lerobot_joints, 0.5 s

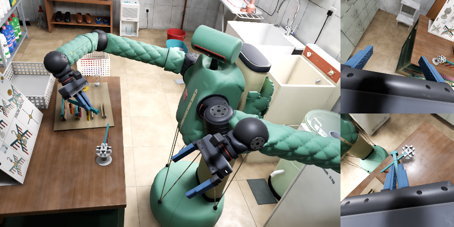R joints 97 18 -79 93 -45 87 -66, 633 170 1060, -53 35 -77, 56 83 0, 7. L joints 73 137 -43 132 -66 54 13, 361 643 1193, 78 7 -62, 11 -99 2, 110. Torso joints 481. Base. Camera 560 1081 1770, -23 -75 -62, -97 19 13
{"right_j1.pos": 97.4, "right_j2.pos": 17.6, "right_j3.pos": -78.5, "right_j4.pos": 92.8, "right_j5.pos": -45.4, "right_j6.pos": 87.4, "right_j7.pos": -65.7, "right_grip.pos": 6, "left_j1.pos": 72.6, "left_j2.pos": 137.3, "left_j3.pos": -43.3, "left_j4.pos": 131.5, "left_j5.pos": -66.0, "left_j6.pos": 54.4, "left_j7.pos": 12.8, "left_grip.pos": 100, "t1.pos": 481.3, "forward.pos": 0.0, "left.pos": 0.0, "turn_left.pos": 0.0}

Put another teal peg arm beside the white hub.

{"right_j1.pos": 96.3, "right_j2.pos": 5.5, "right_j3.pos": -79.0, "right_j4.pos": 80.9, "right_j5.pos": -45.3, "right_j6.pos": 99.9, "right_j7.pos": -82.6, "right_grip.pos": 0, "left_j1.pos": 72.6, "left_j2.pos": 137.3, "left_j3.pos": -43.3, "left_j4.pos": 131.7, "left_j5.pos": -66.1, "left_j6.pos": 54.3, "left_j7.pos": 12.9, "left_grip.pos": 100, "t1.pos": 482.5, "forward.pos": 0.0, "left.pos": 0.0, "turn_left.pos": 0.0}
